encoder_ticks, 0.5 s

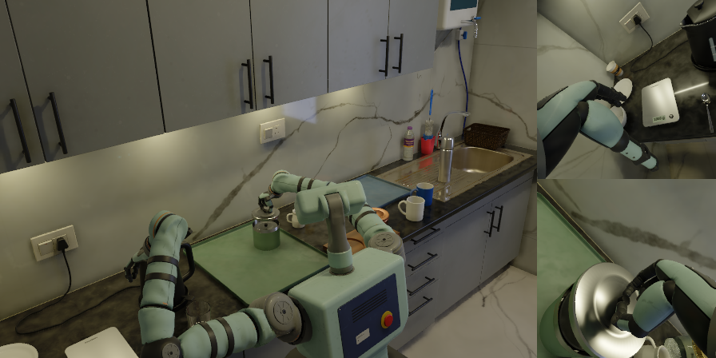R joints 99 52 -78 53 99 -66 46, 741 -262 157, 5 0 -100, 100 0 5, 4, tips 14 27 91, 15 48 92, 6 38 53. L joints 150 119 -91 121 144 -139 108, 346 430 349, 0 0 -100, -87 -50 0, 81, tips 13 10 103, 18 -89 104, 3 -90 105. Torso joints 202. Base. Camera -677 799 1060, 73 -56 -39, -62 -78 -5
3176,2635,1162,2656,3170,1296,2571,4,14,27,91,15,48,92,6,38,53,3756,3406,1008,3428,3684,471,3275,81,13,10,103,18,-89,104,3,-90,105,202,0,0,2048

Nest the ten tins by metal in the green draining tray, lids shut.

3165,2638,1157,2670,3151,1312,2589,0,17,45,80,19,31,80,6,38,53,3756,3407,1008,3428,3684,471,3275,81,13,10,103,18,-89,104,3,-90,105,202,0,0,2048
